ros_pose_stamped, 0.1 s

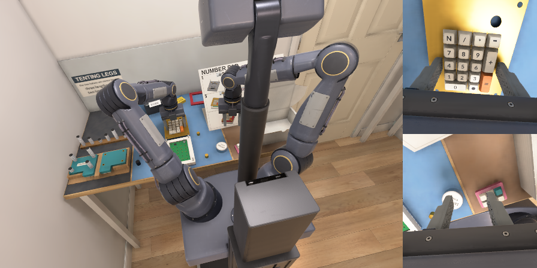R 310 -60 973, 0 0 -100, -27 -96 0, 50. L 464 190 883, 1 0 -100, 0 -100 0, 81. Base. Camera -325 138 1590, 70 -6 -71, -19 -98 -10
right_pose: {position: {x: 0.3102, y: -0.0599, z: 0.9731}, orientation: {x: 0.991, y: -0.135, z: 0.002, w: 0.001}}
right_gripper: {position: 0.0500}
left_pose: {position: {x: 0.4639, y: 0.1902, z: 0.8828}, orientation: {x: 1.000, y: -0.002, z: 0.003, w: 0.001}}
left_gripper: {position: 0.0810}
base: {forward: 0.0000, left: 0.0000, turn_left: 0.000}

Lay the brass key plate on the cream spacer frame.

right_pose: {position: {x: 0.3101, y: -0.0599, z: 0.9731}, orientation: {x: 0.991, y: -0.135, z: 0.002, w: 0.001}}
left_gripper: {position: 0.0617}
base: {forward: -0.0001, left: -0.0002, turn_left: 0.000}
